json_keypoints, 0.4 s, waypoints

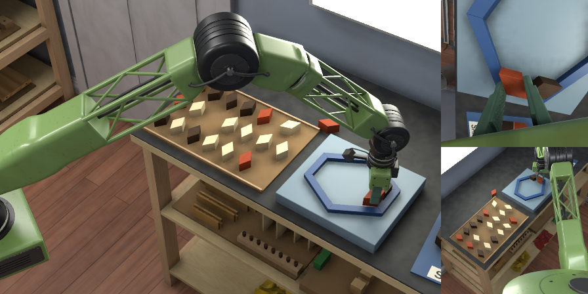R 984 -330 71, -1 1 -100, 58 82 1, 31. Base. Camera 121 -1264 1485, 30 64 -70, 89 -46 -4
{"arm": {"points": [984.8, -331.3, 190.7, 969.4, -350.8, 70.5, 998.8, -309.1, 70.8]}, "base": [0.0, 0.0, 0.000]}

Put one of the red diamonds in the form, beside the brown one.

{"arm": {"points": [984.4, -331.8, 178.8, 972.9, -348.4, 58.7, 996.7, -314.6, 58.9]}, "base": [-0.2, 0.4, 0.000]}
